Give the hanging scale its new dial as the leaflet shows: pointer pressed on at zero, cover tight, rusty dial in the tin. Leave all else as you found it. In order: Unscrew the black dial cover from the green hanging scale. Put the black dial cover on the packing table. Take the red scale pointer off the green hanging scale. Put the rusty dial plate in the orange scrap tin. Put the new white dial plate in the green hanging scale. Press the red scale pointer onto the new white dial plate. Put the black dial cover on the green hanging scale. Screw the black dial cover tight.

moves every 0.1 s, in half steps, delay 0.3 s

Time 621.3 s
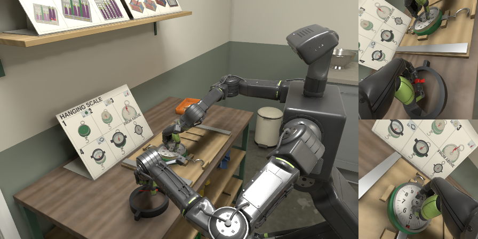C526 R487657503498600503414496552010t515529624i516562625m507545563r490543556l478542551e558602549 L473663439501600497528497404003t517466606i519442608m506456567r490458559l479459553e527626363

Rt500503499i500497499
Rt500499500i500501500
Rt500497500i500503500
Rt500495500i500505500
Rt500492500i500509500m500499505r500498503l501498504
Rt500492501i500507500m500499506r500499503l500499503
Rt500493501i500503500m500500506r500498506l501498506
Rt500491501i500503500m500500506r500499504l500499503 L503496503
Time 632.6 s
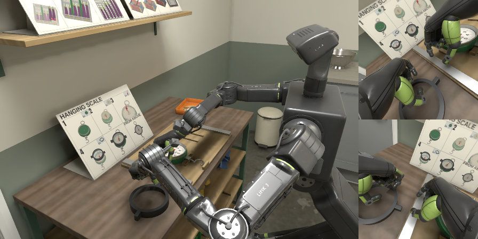C526 R477651462485593468409500542020t514522624i515571625m507543574r490540566l479539560e551606531 L469655442515597520571504429020t517478606i517428608m506456574r490460566l479461560e529626360

R502500493 L478508419506466492500
L482508432504472493500
L487504452503480497500
L494502473501488499500
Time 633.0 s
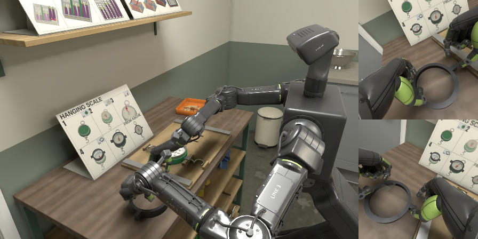C526 R476653454486594469408500540020t514522624i515571625m507543574r490540566l479539560e550607524 L464658423515595529587501451020t517478606i517428608m506456574r490460566l479461560e537620350

L499498490
hold
hold
hold
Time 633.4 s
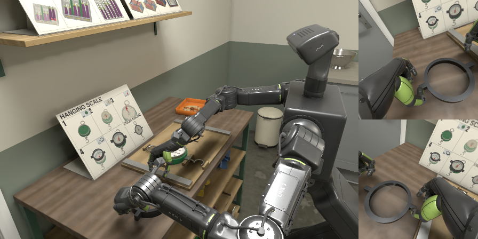C526 R476653454486594469409500540020t514522624i515571625m507543574r490540566l479539560e550607524 L461659416513594532592500460020t517478606i517428608m506456574r490460566l479461560e540617348

hold
hold
R504498504 L506498503
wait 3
R503510500t501504500i500496500 L501510501t501496500i501505500
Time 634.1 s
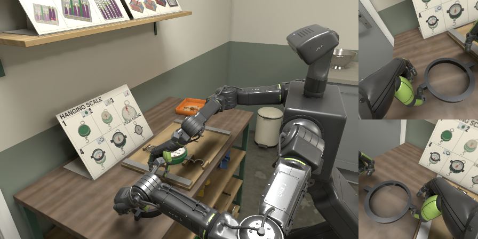C526 R477653455486594469409500540020t514522624i515571625m507543574r490540566l479539560e550607524 L462659416513594531592500460020t517478606i517428608m506456574r490460566l479461560e540617348

R503524500500498500500t501509499i501492499r500500499l500500499 L503524503500498500500t501496499i501505498m500500499l500500499
R503538500t500504500i500496500r500500501l500499500 L506538503t500496500i500503500m499500500l500499500
R503546500500498500500t501509498i501491498m500500499r500500499l500500499 L506544503500498500500t500496499i500504499m500500499r500500499l500500499
R504542502t500498500i500502500m499500500r500500501l501500500 L504542502t500499501i500500501m500500501r500500501l500500501
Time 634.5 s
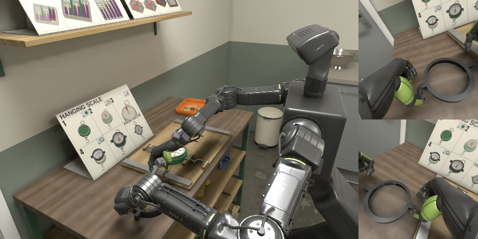C526 R477655455486594469408500540016t515525624i515569625m507543574r490540566l479539560e550608524 L462661416513594531592500460017t517476606i517431608m506456574r490460566l479461560e540618348

R503530500t500497501 L504530502500498500500t500498499i501504499m500500499r500500499l500500499
R503516500i499504501m500500501 L503514500t500502501i500499501m500500501r500500501l500500501
L503502500
hold
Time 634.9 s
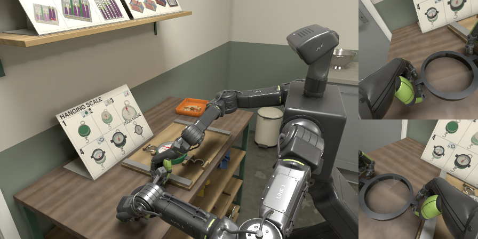C526 R477664455487594469408500539009t515530623i516564624m506543574r490540566l479539559e550613524 L462670416513594532592500461012t517472606i518434607m506457574r490460566l479461560e541621348

R503496503t500506500i500496500 Lt500495500i500505500
Ll500500499
Rt500506500i500496500 Li500505500
Rt500505500i500496500 Li500505500
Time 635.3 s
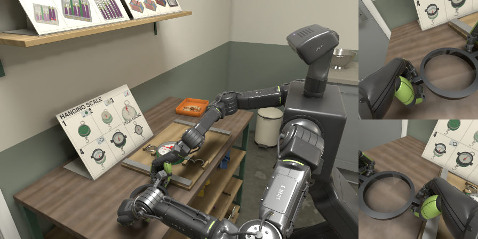C526 R477666455487594469408500539013t515527625i515567625m506543574r490540566l479539559e551613524 L462672416513594532592500462013t517473607i518434608m506457574r490460566l479461560e541621348

Rt500505500i500496500 Lt500499500i500505500
Rt500505500i501496500 Lt501498500i501505500
Rt500506498i501494498r500500499 Lt501499499i501503498m500500499r500500499
Rt502518493i503482493m500500497r500500497l500500498 Lt501491495i502509494m500500497r500500497l501500498
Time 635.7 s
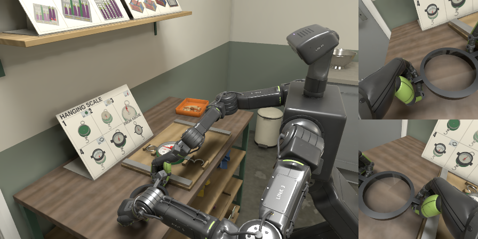C526 R477665455487594469408500539003t515534625i515562625m506543574r490540566l479539559e551613524 L462672416513594532592500462004t517468607i518440608m506457574r490460566l478461559e541621348

Rt503529486i505471486 Lt502485491i503514490
R503498500t504532484i506470484m500500497r500500497l500500497 Lt502483491i503515490m500500497r500500497l501499497
Ri506469484m500500497r500500497 Lt502482490i504518489m500500497r500500497
Rm500500497r500500497l501500498 Lm500500497r500500497l500500498
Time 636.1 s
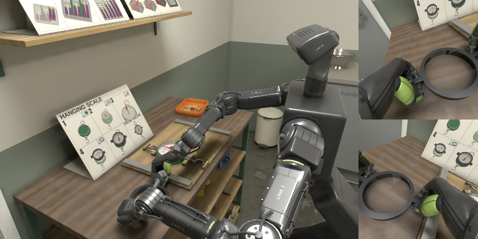C526 R477665455487594469408500539000t515536624i516560625m507543573r490540565l479539558e551613524 L462672416513594532592500462003t518467606i519442608m506456572r490460564l479461558e541621348

Rm500500497r500500497l501501498 Lm500500497r500500497l500500498
Rm500500497r500500497l500501498 Lm500500497r500500497l500500498
hold
R503494500m500500497r500501497l500500498 L501496501m500500497r500499498l500499498
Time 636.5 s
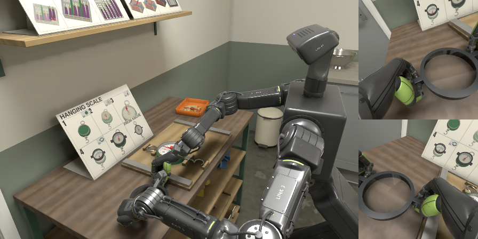C526 R477665455487594469408500539000t515537624i516560625m507544569r490540561l479539555e551613524 L462672416513594532592500462002t518467607i518442608m506456569r490460561l479460555e541621348

R503482500 L501482501
R503464503m500500497l500501498 L503464503
R504438510 L505436511t502482489m500499498r499499498l500499499
R508420523m500501498r499501499 L509418524
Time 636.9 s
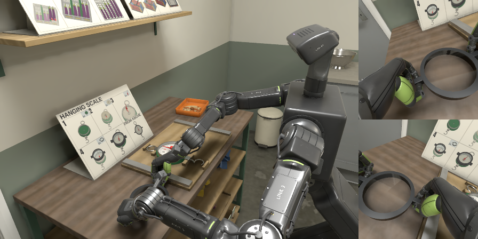C526 R477665455487594469408500539000t515537624i516560625m507544566r491541558l479540553e550613524 L462671416513594532592500462002t518467607i518442609m507456565r491459558l479460553e541620348

R519434554 L517434556500502500500
R528462587500502500500 L525462587r500498499l500500499
R530482604500504500500r500502499l500501499e529498591 L529482605500504500500e462534542
R532488605 L527488607
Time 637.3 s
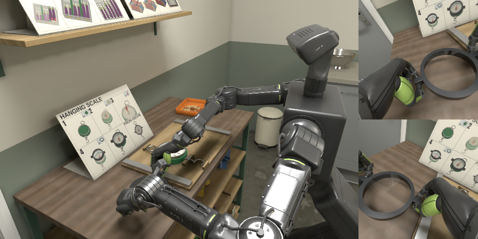C526 R478652458486594469408500539000t515538624i516560625m507544563r490541556l478541551e551605531 L463658420513594532592500462003t518467607i518442609m507455563r490458556l478458551e538618349

R533492604499502499500 L527490607500502500500
R535490603499504499500 L529490605500504500500
R535492603 L530490604
R533492604500502500500 L529490605500502500500
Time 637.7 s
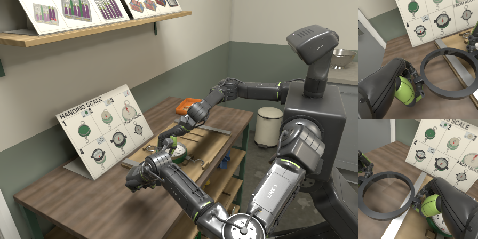C526 R484648480485594469409500541000t515538624i516560625m507545563r490543556l478542551e559604551 L469654442514594531592500460003t518467607i518442609m507455563r490457556l478458551e530627360

R533492604500502500500 L529490605501504501500
R533492601501504499500 L527492604
R529496591 L526496594500502500500
R524500577500502500500 L522500578500502500500
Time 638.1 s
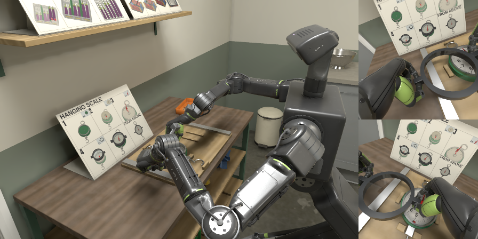C526 R491646503485594469410500543000t515538624i516560625m507545563r490543555l478542550e572603568 L475652465515594531590500457003t518467607i518442609m507455563r490457556l478458551e521633377

R516512548 L513512548
R509522519 L507520519
R504516502 L503514503
L501504499
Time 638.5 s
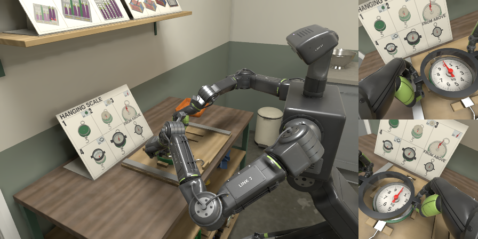C526 R497646522484594470411500545000t515538624i516560625m507545563r490543555l478542550e584604578 L479652484515594531590500456003t518467607i518442609m507455563r490457556l478458551e517637391

R501498499
hold
hold
hold
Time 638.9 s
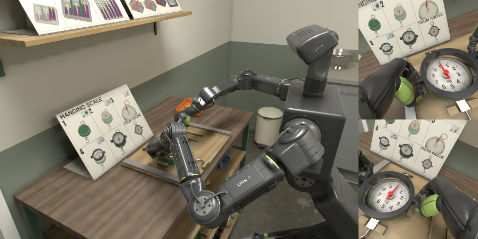C526 R497649522484594470411500545000t515538624i516560625m507545563r490543555l478542550e584605578 L480655485515594531590500456003t518467607i518442609m507455563r490457556l478458551e517638391

L501498499
R500498497
L501498499
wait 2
R503506500501500504500 L501504501501500504500
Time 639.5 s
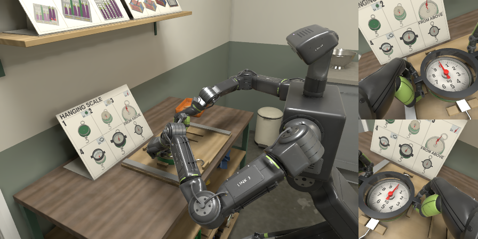C526 R497649522484594470411500545000t515538624i516560625m507545563r490543555l478542550e584605578 L480655485515594531590500456003t518467607i518442609m507455563r490457556l478458551e517638391

R503512500501500507500 L501510501501500507500
R503516500 L503514500
R503514500500500503500 L503514500500500503500
R503512500 L501514501
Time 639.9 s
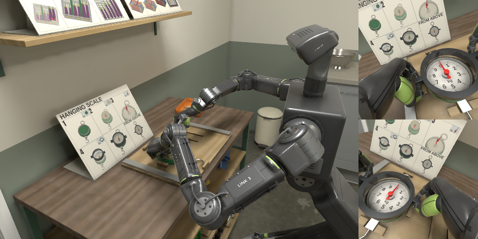C526 R497651522482594470411497545000t515538624i516560625m507545563r490543555l478542550e585606578 L479657485513594531590503456003t518467607i518442609m507455563r490457556l478458551e518639390

R503508500 L500508500501502501500
R506504497501508501500t505530485 L497502503500508500500
R513502493500516500500 L490502507500516500500
R519502491500524500500 L484502510500524500500
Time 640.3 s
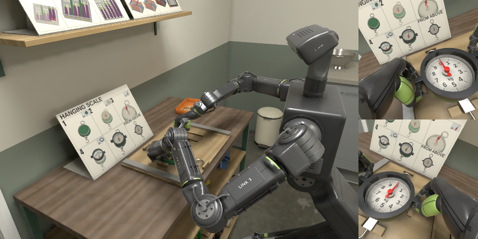C526 R497654522481594470411496545000t515537624i516560625m507545563r490543555l478542550e585608578 L479659485511594532589504455003t518467607i518442609m507455563r490457556l478458551e519640389

R517502489500528500500 L483502511500528500500
R517500489501526499500 L486502511500526500500
R514500492501520499500 L488500511500520500500
R507500496500512500500
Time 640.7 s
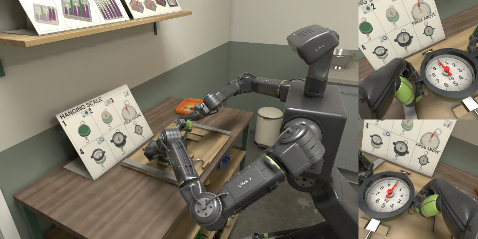C526 R500654521476593474420496559000t516537624i516560625m507545563r490543555l478542550e583609576 L477659487517594530581504441003t518467607i518442609m507455563r490457556l478458551e517638391

L499500501
hold
R501500501
Rt503524490i504476489 L500500500499500501500t501486493i503514491
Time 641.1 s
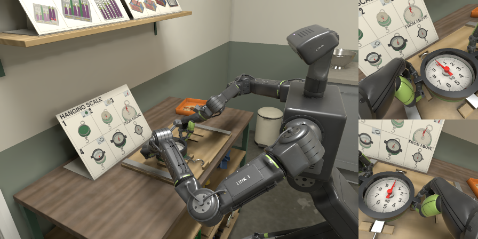C526 R501654520474594476426496567000t516537624i516560625m507545562r490543555l478542550e581610575 L475659488519594528575504434003t518467607i518442609m507455563r490457556l478458551e516637393

Rt501508497i501491497 Lt500495498i501505497
Rt500499500i499501500 L501500501498498504500t500501500i500499500
Rt499497500i498503500 L503500500500496506500t500504501i499497500
Rt500496500i500505500 L503498500500494506500t500506501i499495500
Rt499489500i499511500m500499505r500498504l500498504 L501496501498494507500t499516500i498481499m500501505r500502504l500501504
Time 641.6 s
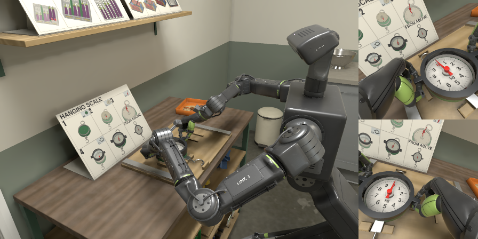C526 R501654520474594476426496567002t516535624i516560625m507545562r490543555l478542550e581610575 L475660488518595527575505434003t518467607i518442609m507455563r490457556l478458551e516637393

R503496500i499506500m500499504l500499503 L501494501498494510500t497516507i497474509m500502507l500501503e499494499
R506486503t499483500i499515500m500498507r500498507l501498505 L501494501498494510500t498518515i498475517m500501507r500502507l501502505
R508474509t500483500i500515500m499500506r500500504l500500503 L499494501498494510500t499515515i499486514m500500506r500500504l500500503
R514464517501498499500m499500506r500500504l500500503 L500496503498494510500r500500504l500499503
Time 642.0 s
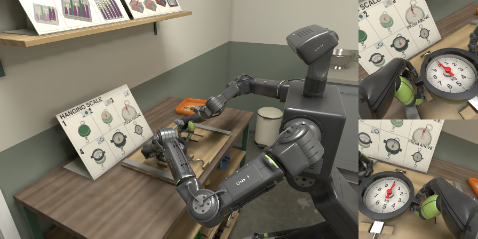C526 R501654520474594476426496567016t515526624i515570625m507544566r490542559l478541553e581610575 L475660489511595527578509438027t517482609i516423612m507457567r490459559l478459553e517637392

R523458527t500494500l500500502 L500494503500494508500i500501501m500499503l500500502
R540462545504494499500r500500502 L501494501500494508500r500500502
R555470558507492499500m500500501r500500502l500500501 L501494501497494508500r500500502
R562474565509490497500l501500501 L501494501497494508500l501500501
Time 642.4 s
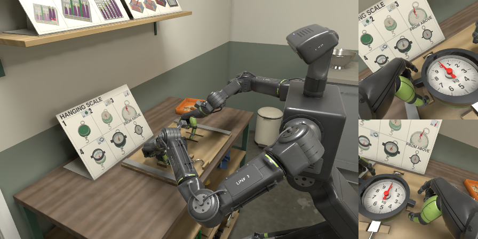C526 R504647524475594477425496566039t515510624i515584625m506543573r490541564l478540557e584606578 L474659489503596527580514441049t516497624i515409626m507457573r490459564l478460557e517637392

R564476566507490496500r500499501 L501494501498494510500r500501501
R564474566507490496500 L500496500498494510500
R564474566510490496500l500499501 L500494500500494508500l500501501
R564474566510490496500 L500490500500494508500
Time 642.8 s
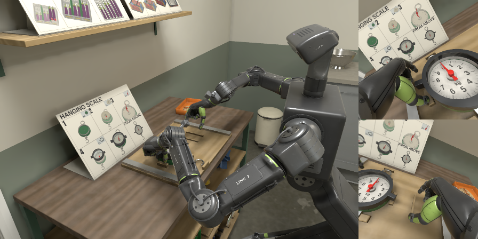C526 R517642538478596481421494561039t515509624i515584625m506543574r490541566l479540558e602601587 L473658489496597526581518445049t515497624i515409626m507456574r490459566l479460559e517638393

R564476566507490496500 L499488499498494510500
R561478564507490496500 L499486499498494510500
R555478555509490497500 L500484497498494507500
R540484539506494497500 L500486497498494507500
